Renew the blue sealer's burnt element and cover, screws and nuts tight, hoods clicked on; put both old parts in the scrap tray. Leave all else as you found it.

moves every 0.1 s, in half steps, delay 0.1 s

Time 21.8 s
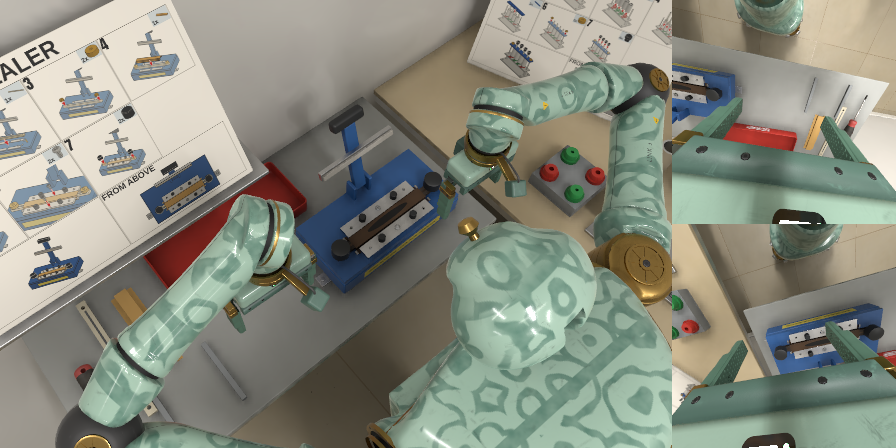C561 R560732394500600500421500438110e625696422 L482718338501600499422500438110e439685284

hold
R486502500500506500500 L506508503500498500500
R465506502500512500460 L513520510500496500460
R441512504500520500460 L522538521500494500460
R422514506500528500460 L530552529501492501460
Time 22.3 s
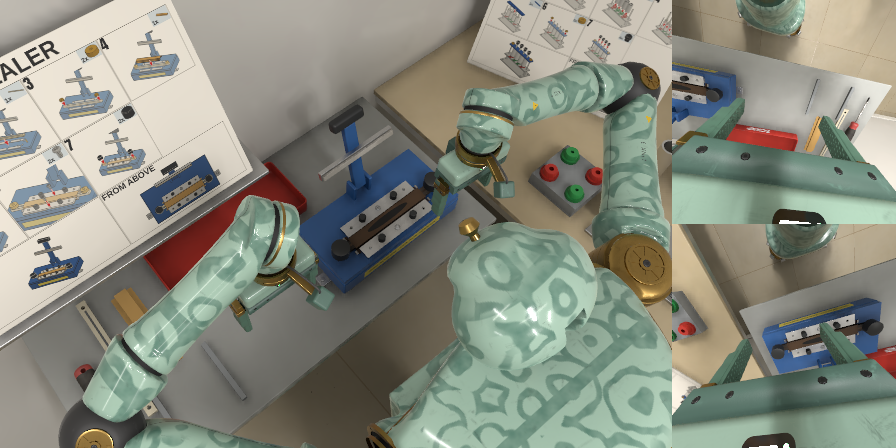C561 R555733395500600500418500443080e622696422 L483721339500600499423500436089e439686286

R428514506500528500480 L533558532501490501476
R446510504500520500500 L532554530501490499500
R470504502501510501500 L527542523501492499500
L519528515
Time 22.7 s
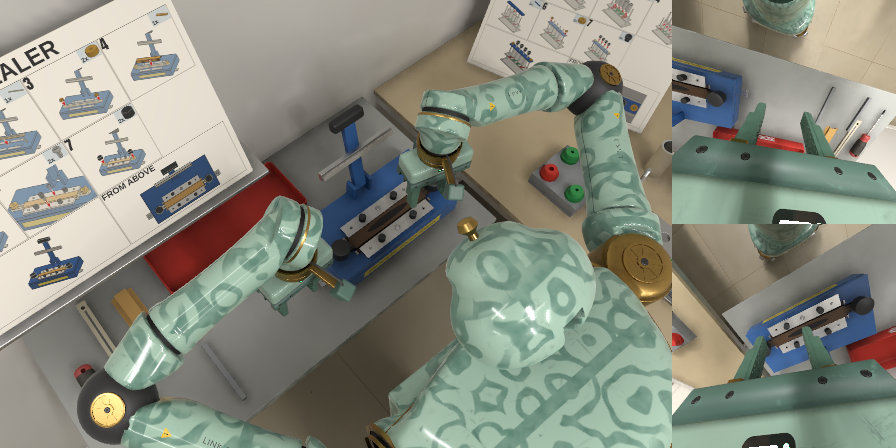C561 R542735396501600500409501458050e608697424 L490732345500600499428500431049e440692295

L510514507501498501500
L504506501
R500500500
hold
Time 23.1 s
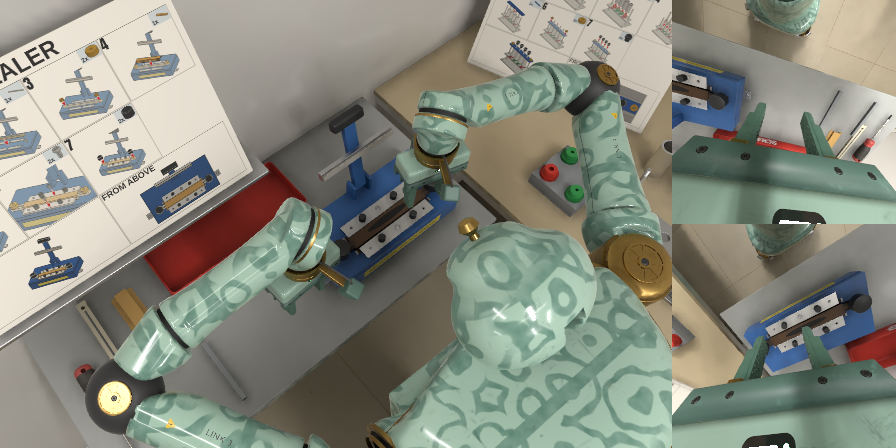C561 R542735396500600500409500458050e607697424 L492735347500600500429500430049e440695298

hold
B502495497
B505482489
B508468481
B510460477
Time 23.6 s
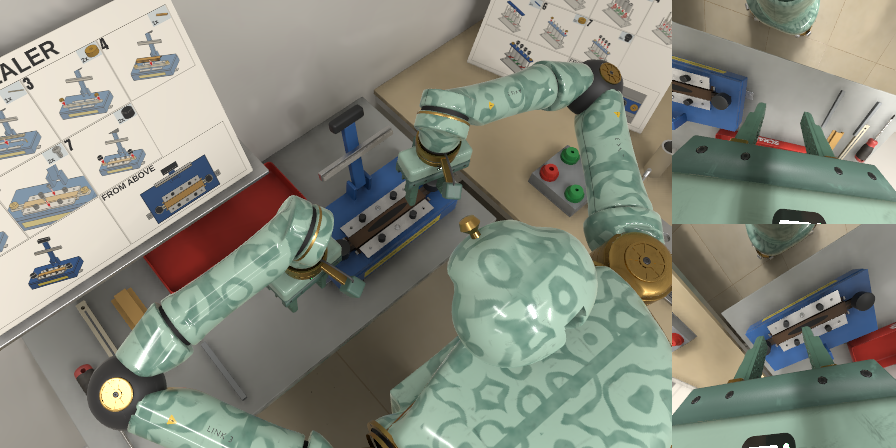C561 R544735398501600501409501459050e610697426 L493735350500600501428500431049e442695303

B510462478
B508473484
hold
hold
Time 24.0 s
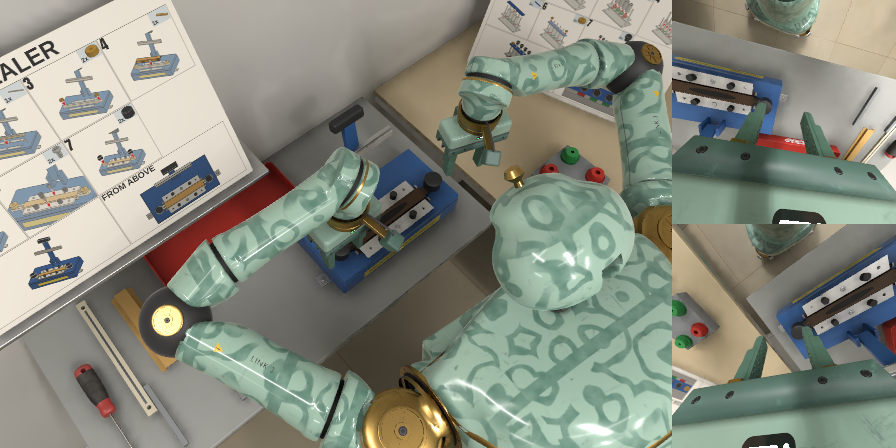C561 R561736413500600500406500465050e627697435 L508735368499600500424499435049e452695322

L497498495501500498500
hold
hold
hold
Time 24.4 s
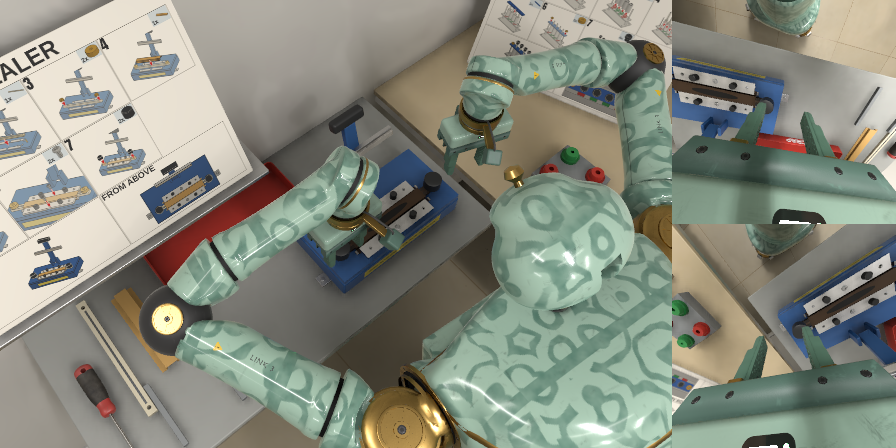C561 R561735413500600500406500465050e628697436 L507735368500600500423500436049e453695323

hold
R488518508 L500512510
R476538519 L498526524
R461558528 L495542540
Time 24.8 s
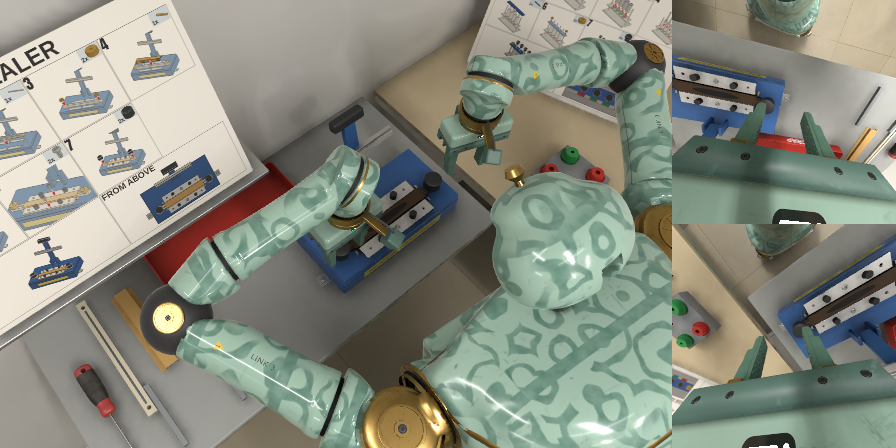C561 R560737414500600500406500465050e627698436 L507736369500600500423500436049e453695324

R456564531 L493550549
R463554526 L493552549
R478536518 L496546543
R489516507 L497532532
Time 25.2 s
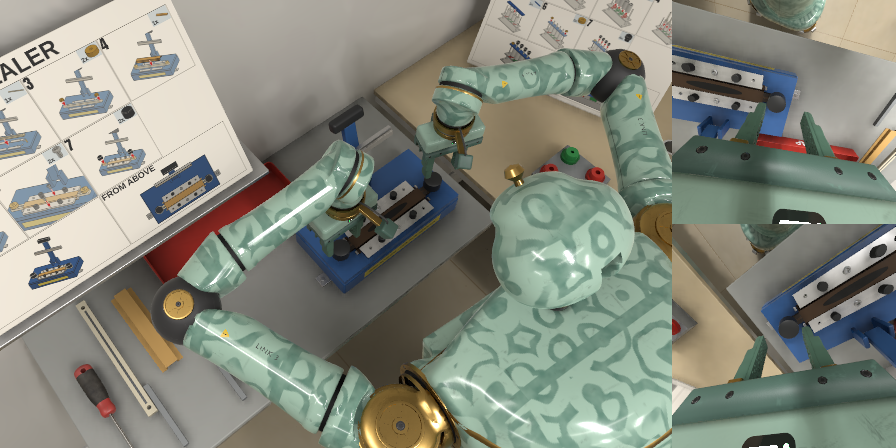C561 R552749420501600500406501465050e622704436 L506746378500600500423500436049e455700328

L498520519
L498508509
hold
R500500500 L501500498
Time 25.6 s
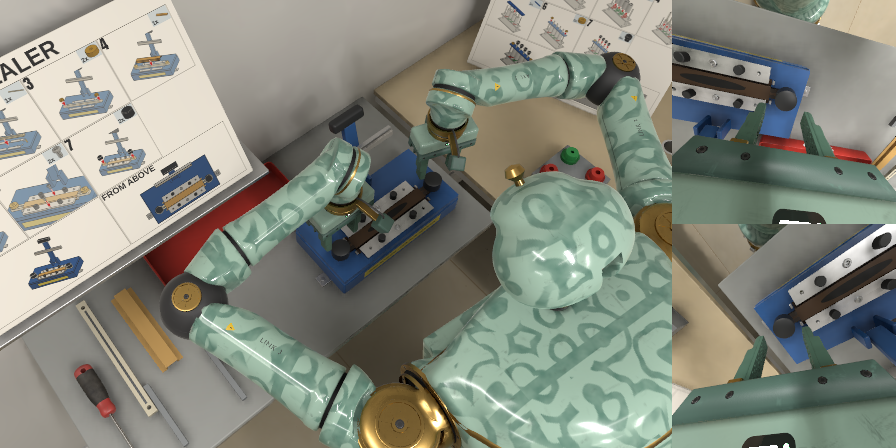C561 R551751421501600500406501465050e621705436 L505751383500600500423500436049e456703331

hold
hold
hold
R501498498 L503498500
R503496500
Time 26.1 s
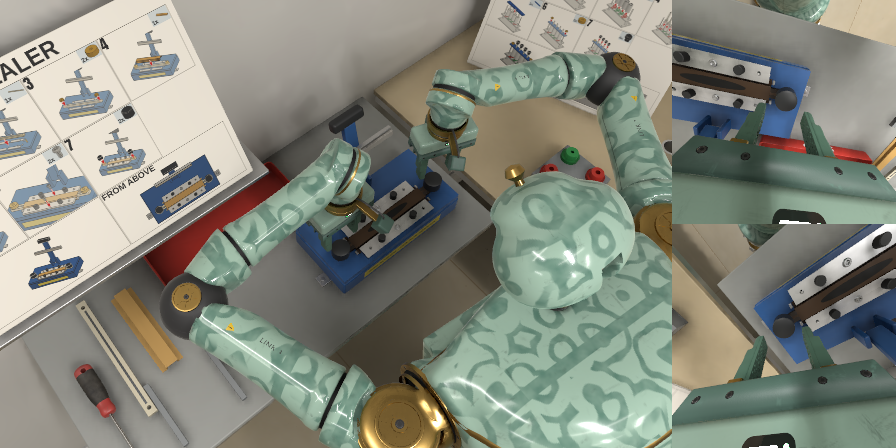C561 R551751421500600500406500465050e621705436 L506751383500600500423500436049e456703331

hold
R501498498
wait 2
R500518497500502500500 L501516493
R499536494 L503534487498498499500
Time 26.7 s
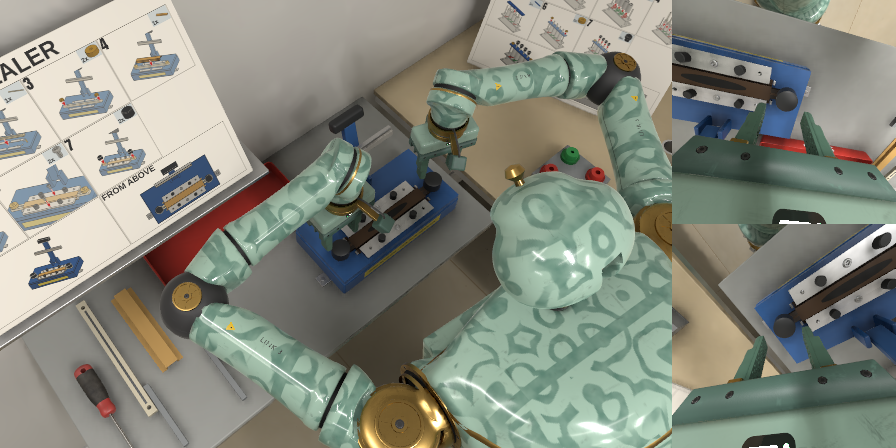C561 R551751421500600500406500465050e621705436 L506751383500600500423500436049e456703331

R499542494 L503544490
R500536497 L501540496
R501526498 L501528498
R501514498 L500514500
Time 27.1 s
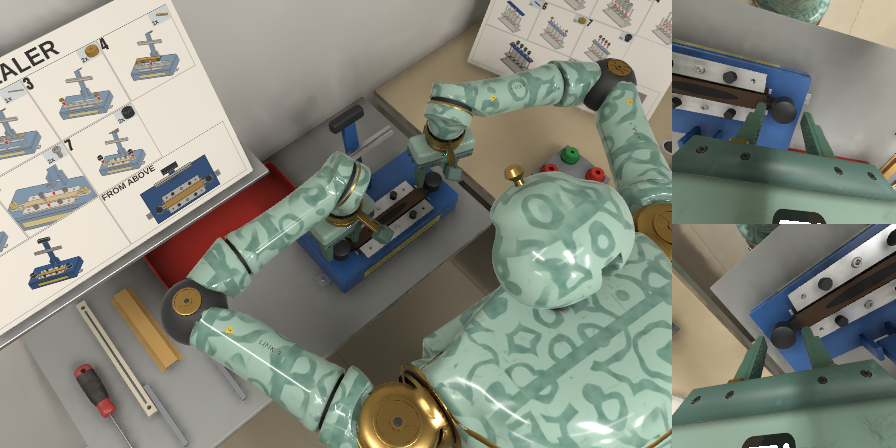C561 R551759420501600500406501466050e621709436 L506759381501600499424500435049e455708330

L501506498
R500500500
hold
hold
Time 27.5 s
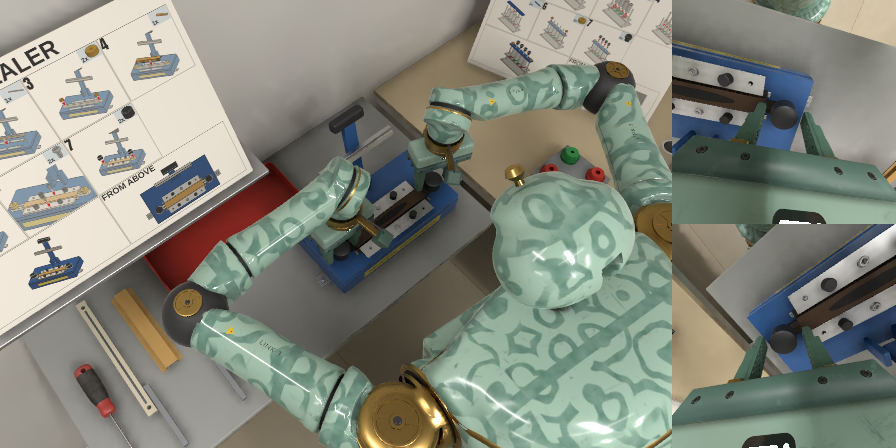C561 R551761420500600500406501466050e621710436 L506761381501600499424500435049e455709330

R501498498499500502460 L500498500500500500460
R501498498499500502460 L500498500500500500460
R501500498500500500460 L500498500500500500460
R500500500500500500490 L501498498500500500490
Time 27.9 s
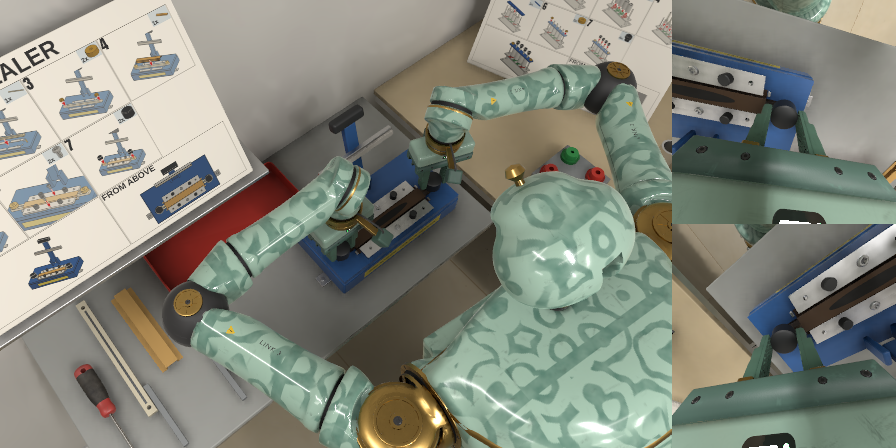C561 R551761420500600500406500466034e622710436 L506761381501600499424500435034e455709330

R500500500500500500490 L501498498500500500490
R500500500502500501490 L501498498500500500490
hold
hold
R498500499500500500500
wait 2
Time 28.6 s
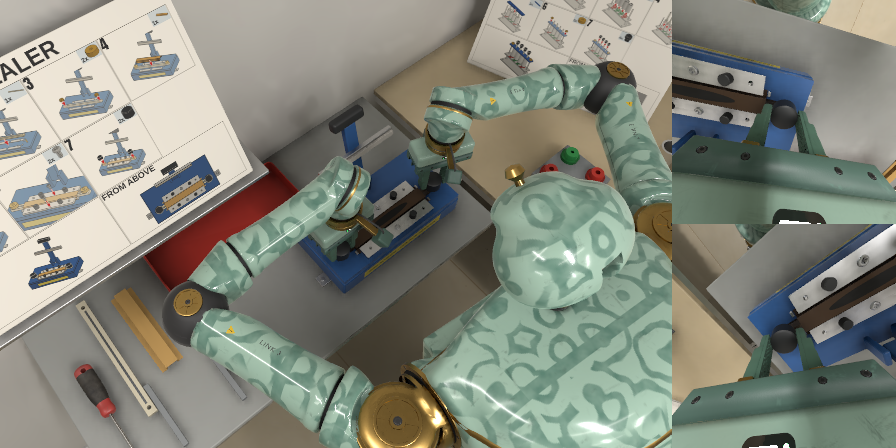C561 R551761420500600500406500466034e622710436 L506761381500600499424500435034e455709330

R500488500 L500488500
R500478500 L498478499e500494500
R501466498500504500500e500490500 L498464496
R502466501500508500500 L498460490
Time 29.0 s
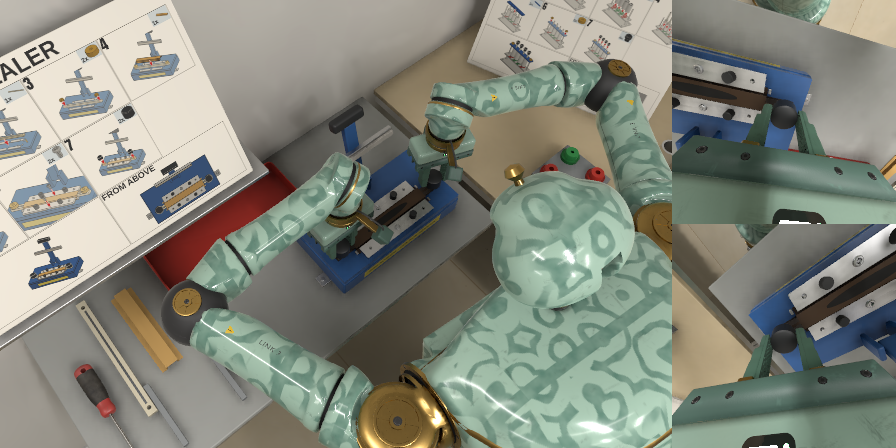C561 R551758420500600500406500466034e622709436 L506758381501600499424500435034e455708330

R505472509503518500500 L490470481
R508482519503530500500 L480488468
R513500531502538501500 L468512450
R518516544500544500500 L460530438499500502500
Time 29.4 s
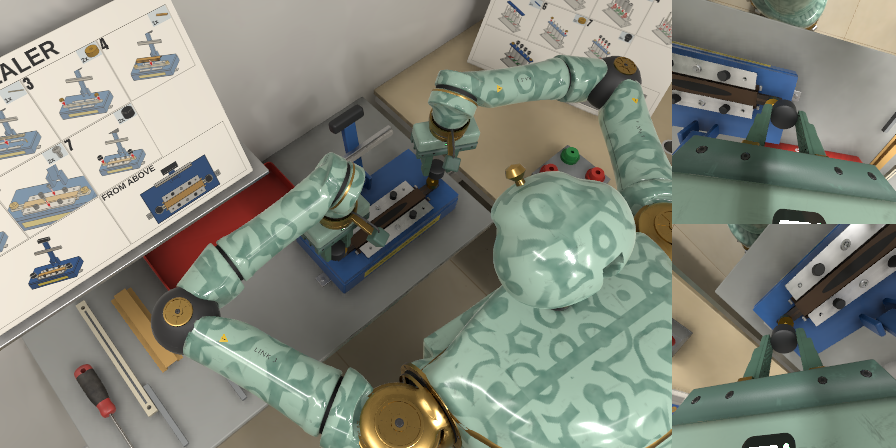C561 R552753423500600501402500482034e622707436 L503753376501600500424500435034e453705326

R525530554501552498500 L464548437
R525540557504560498500 L473560444
R517548545503558500500 L487568463
R505550532502554501500 L496570476
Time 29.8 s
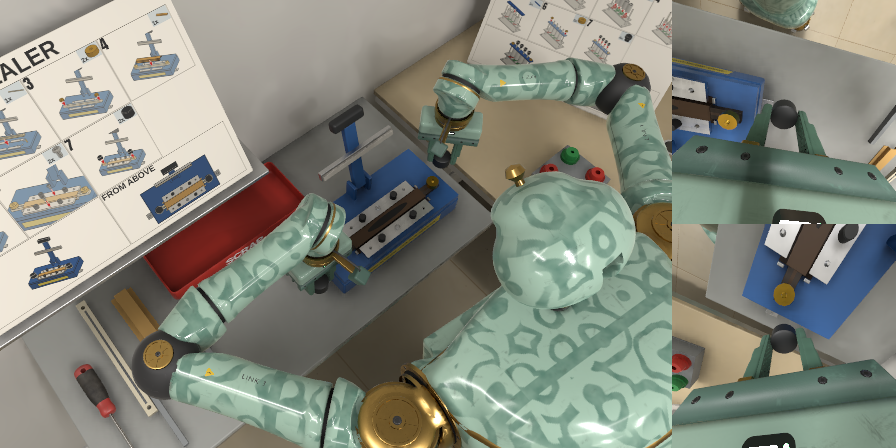C561 R557760434501600502402501521034e628711436 L496764364500600499424499435034e448709312

R496554517499548502500 L500556487
R492556506497538503500e497548495 L501540496
R493548502500524503500e498542493 L500526500
R497536500 L500518500
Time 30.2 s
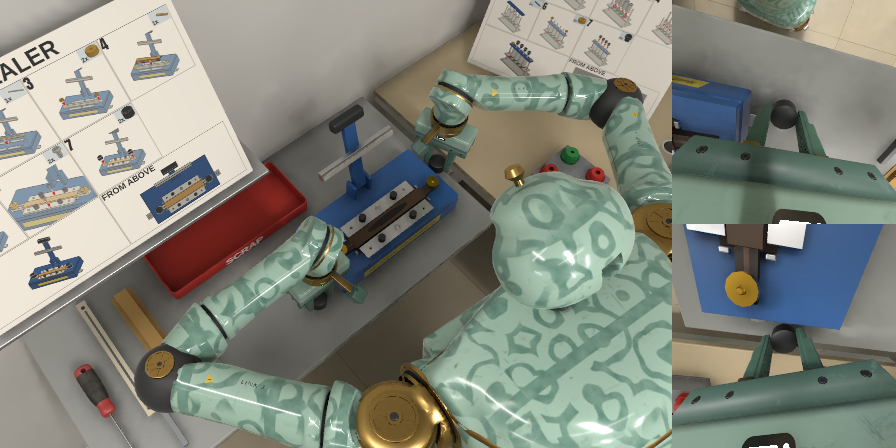C561 R556772438500600500414500550034e629719435 L496775362500600499424499435034e447716309

R498522499500504500500 L500508500
R501516498 L501502498501500498512
R501508498
L501500498500500500500
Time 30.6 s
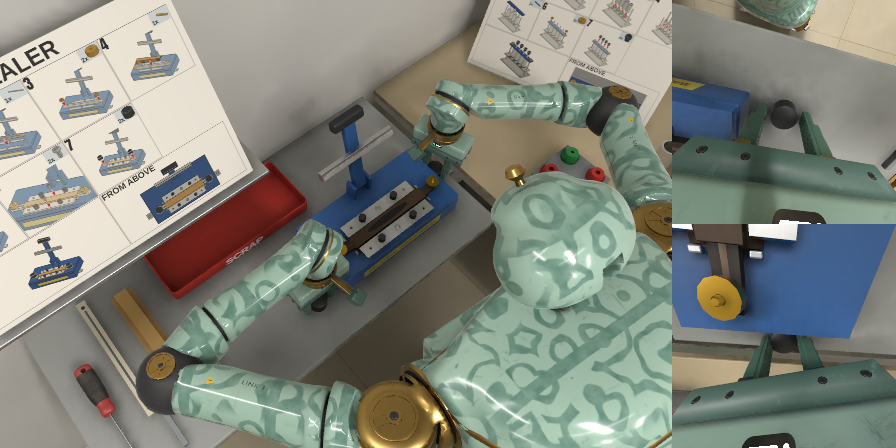C561 R556777438500600500415500553034e628724434 L496777362501600499424500435046e448717309

hold
R500500500500498500512
L500498500
hold
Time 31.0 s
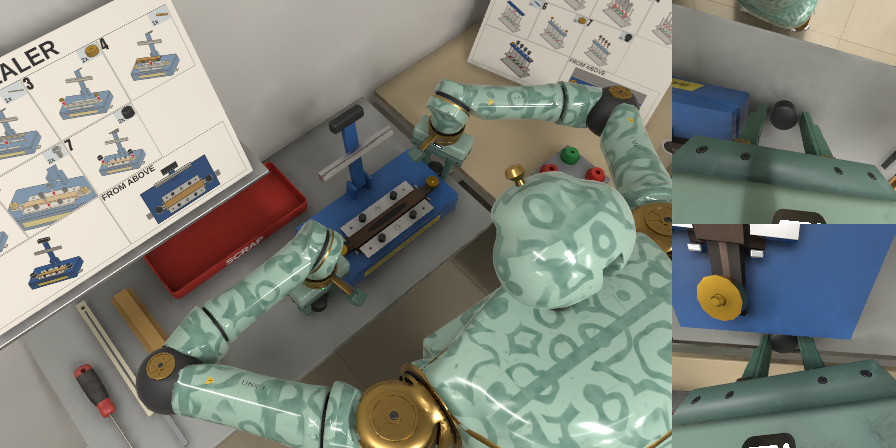C561 R556777438500600500415500553046e628724434 L496777362500600499424500435046e448717309

hold
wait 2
R501480498500502503500 L500482500e500498500
R501464498502508504500 L500462500
R501460498505526509500 L503446500500504500500
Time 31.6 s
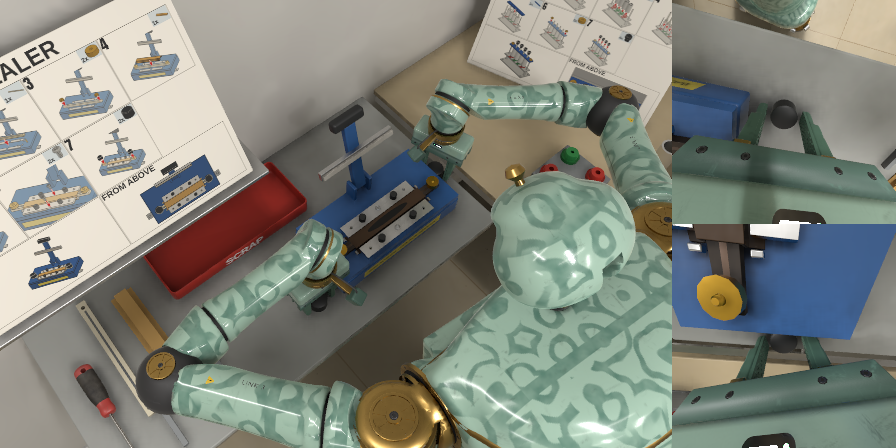C561 R556776438500600500415499553046e629723434 L496776362500600499424500435046e448717309

R501466498509546515486 L505440504500510500500
R501466498508566519500 L511440515500520500500
R500466497503578518500 L518440528500528500486
R501468496499584514500 L527446543501534498500
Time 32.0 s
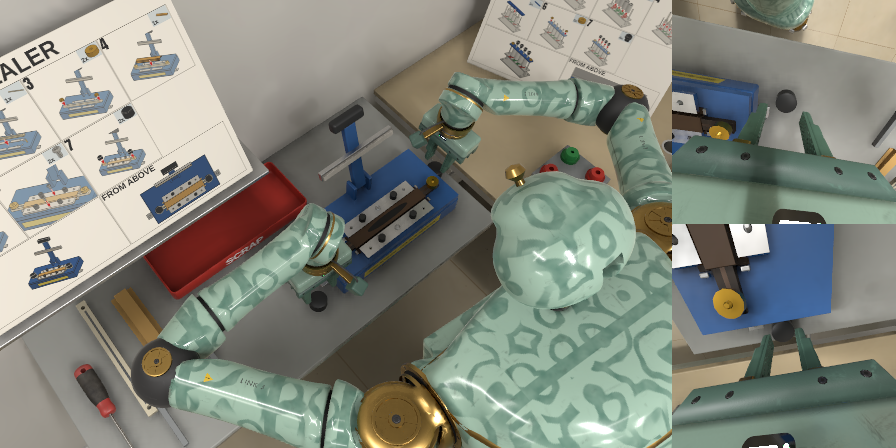C561 R556768438491599507436489576032e633723434 L497764363501600499419500441046e448710311

R499470494495586509500 L534456554501536498500
R499474494493586505500e486488504 L534474559500534500500
R499478492490586502500e482480506 L530490558500530500500
R498482490489588501500e481476508 L521500546502522501500
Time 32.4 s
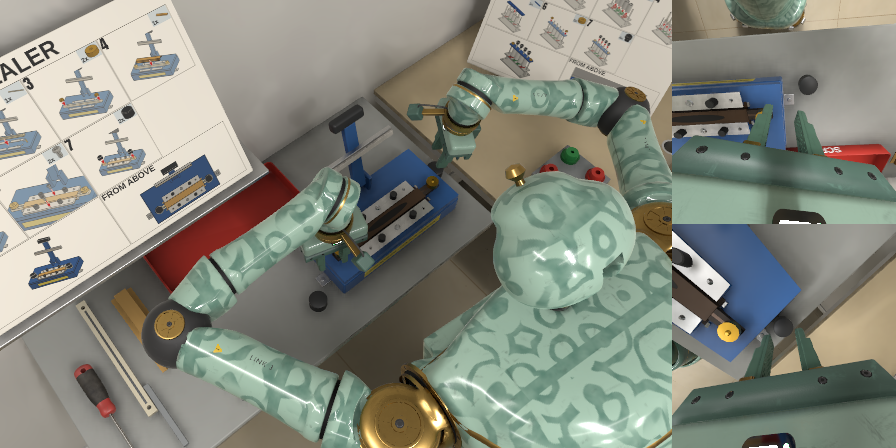C561 R556761437489599511492488599032e633723434 L503755374501600499407501463032e452704323

R496484489488588498500e476480507 L513502529502514501500
R496486489490586500500e478482505 L505502512
R495488488491586498500e479484503
R495492488493588499500e477488502
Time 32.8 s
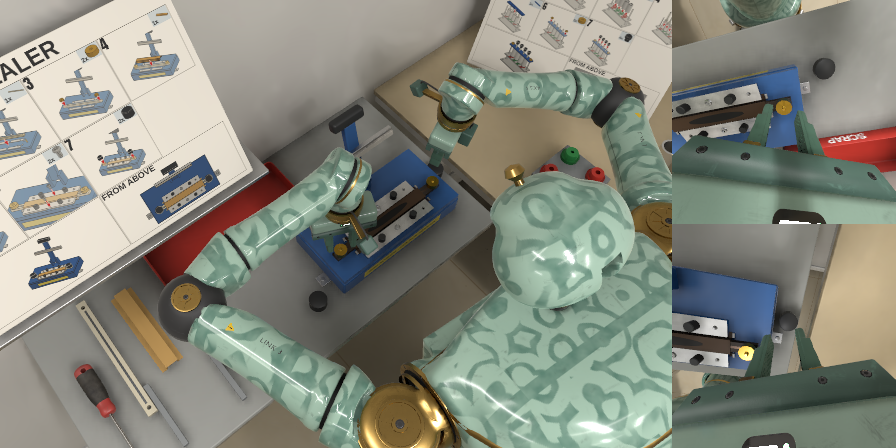C561 R555758435495600508553495585032e628719435 L506756381500600499404500473032e455703330

R493494486493586499500e480488502
R494494485494586501500e483492502
R494492485494588501500e486494501
R494492482496588499500e489492501
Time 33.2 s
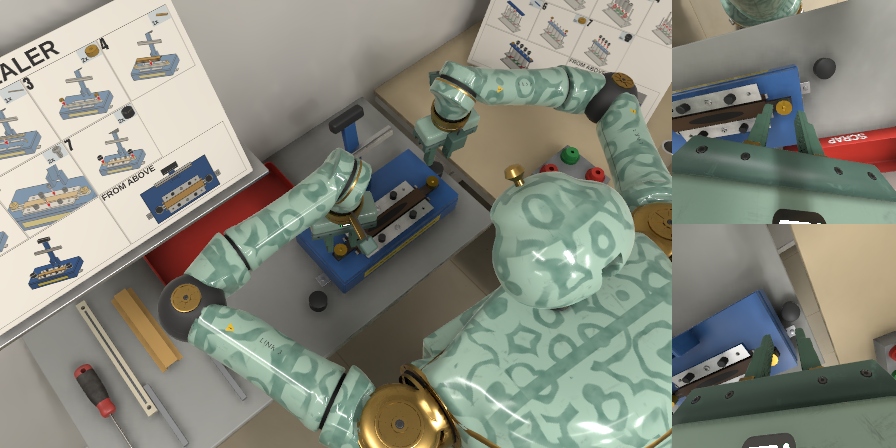C561 R553757432500600505593498538032e625717436 L506756381500600500404500473032e455703330

R498492480497586500500e490498500
R499492479499586502500e493498499
R498494477499588502500e493500499
R498492477499588502500e490500500
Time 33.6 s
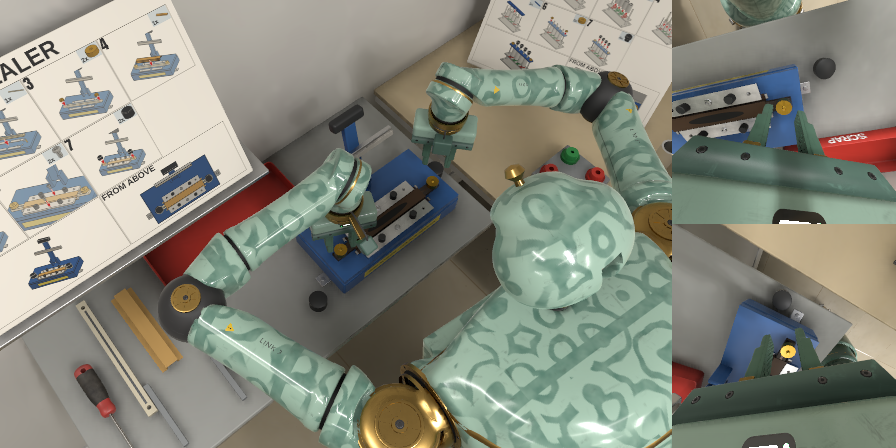C561 R553755428501600502597499475032e623716436 L506756381500600500404500473032e455703330

R498494477499588502500e494498501
R498496477499586502500e494500501
R497498479499586502500e493500499
R497500479499578502500e491508498
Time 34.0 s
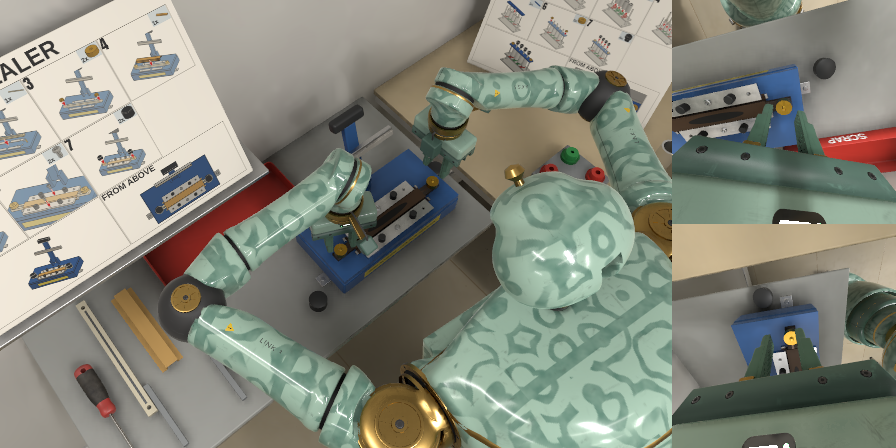C561 R552754424501600501563500422032e621716436 L506756381500600500404500473032e455703330

R494502482500568500500
R496502489500544500500
R498500493499522502500
R500498497499508502500
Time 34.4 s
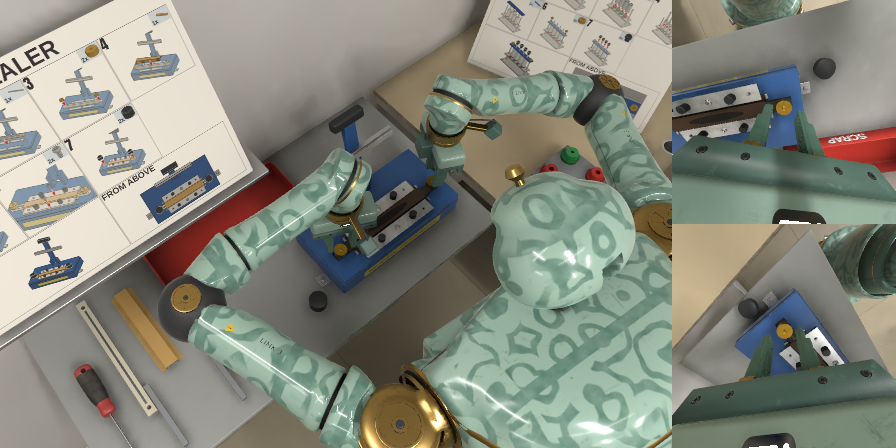C561 R551755420501600500520500402032e619718435 L506756381500600500404500473032e455703330

R501500498500502500500
hold
hold
R502510501500508500500 L500512500
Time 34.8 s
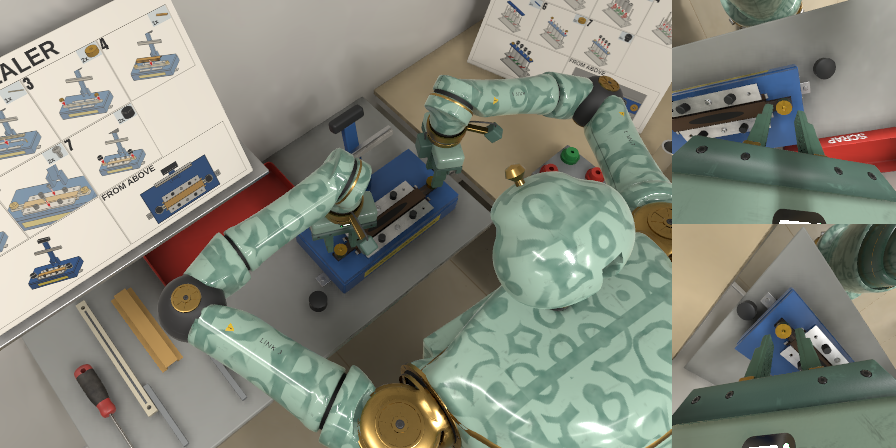C561 R551755420500600500517500401032e619718435 L506756381500600500404500473032e455703330

R502520501502514501500 L500524500499500502500
R500528500502510501500 L500528500
R500526500500504500500 L500524500
R501520498 L501516498
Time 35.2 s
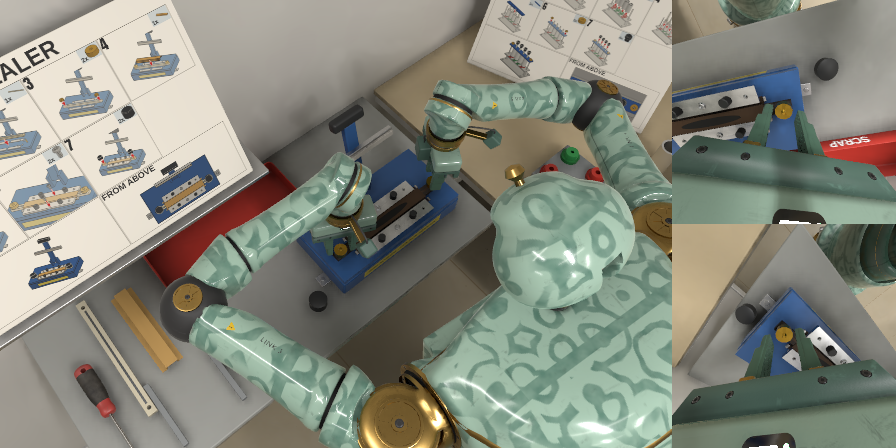C561 R551758420500600501511501401032e620721435 L506760381500600499404500473032e455705330

R501510498 L501508498
R501504498
R501502498500500500468 L501500498500500500468
hold
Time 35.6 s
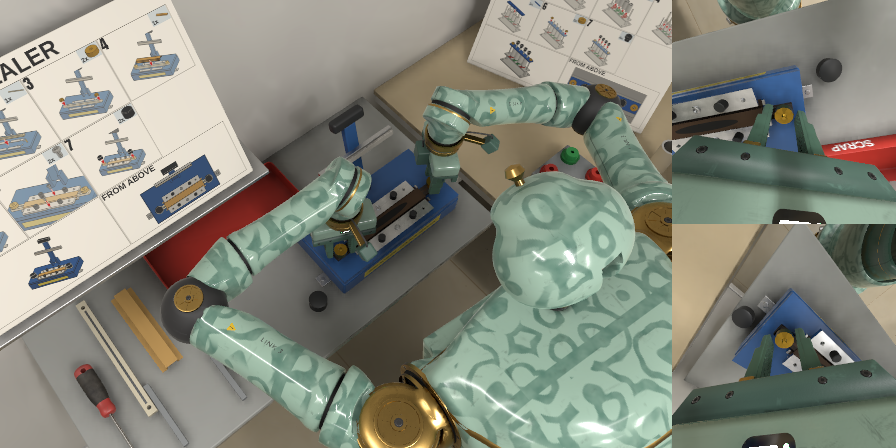C561 R551761420500600500510500400032e620723435 L506762381500600499404500473032e455706330

hold
hold
R500498500500492500500 L500500500500492500500
R500498500500450500500 L500500500500450500500
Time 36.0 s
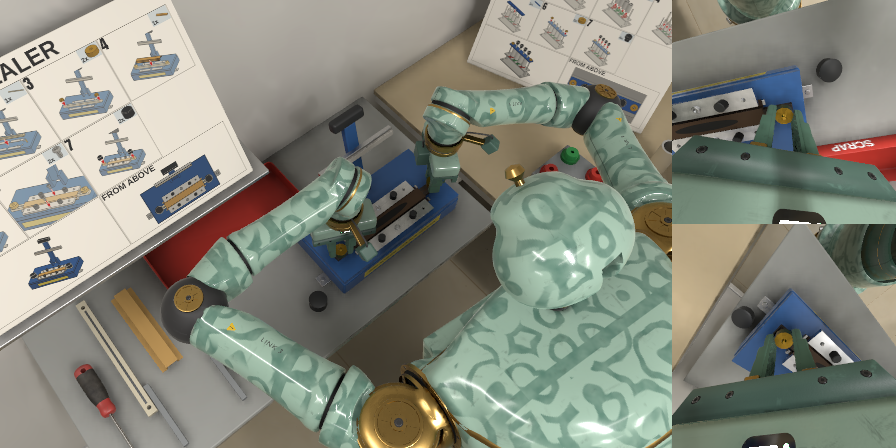C561 R551762420500600500510500400023e620723435 L506762381500600499404500473022e455706330

R500498500500404500500 L500500500500404500500e500530500
R500500500500380500500 L500500500500380500500
R501500498500376500500 L500500500500376500500
R501500498500378500500 L500500500500376500500e503536500
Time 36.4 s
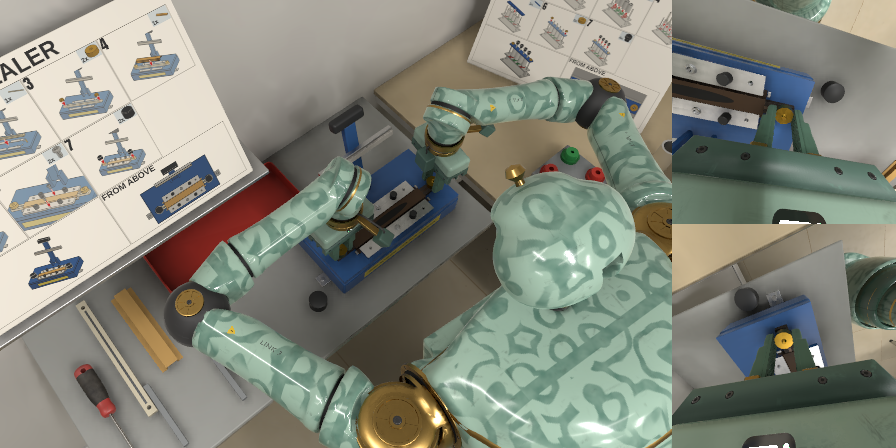C561 R551762420500600500562500422023e621719435 L506762381500600499433499426022e456711331

R501500498500378500500 L500500500502376501500
R501500498500376500500 L500500500502376501500
R501500498500376500500 L500500500500376500500e507538501
R501500498502376501500 L500500500500376500500e506528499
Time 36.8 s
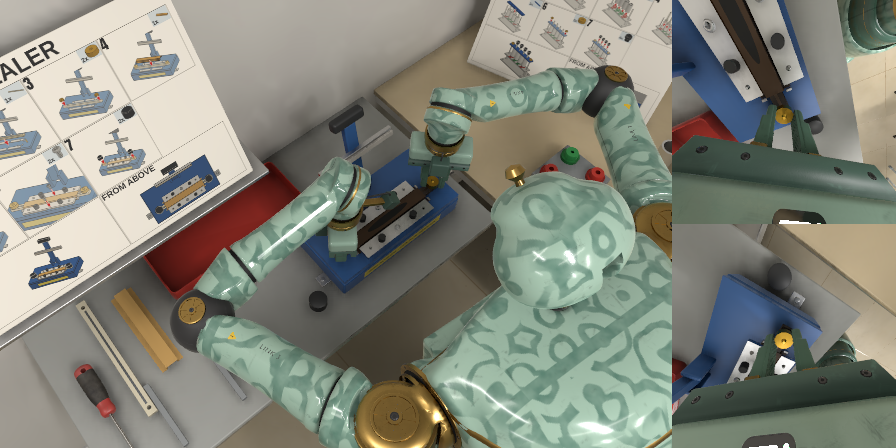C561 R551762420500600500600500500023e622712436 L506762381500600499517499401022e456717331

R501500498500376500500 L500500500500376500500e501510498
R501500498500376500500 L500500500502376501500e498500499
R501500498500376500500 L500500500502376501500e500504500
R501500498500376500500 L500500500502376501500e500504500
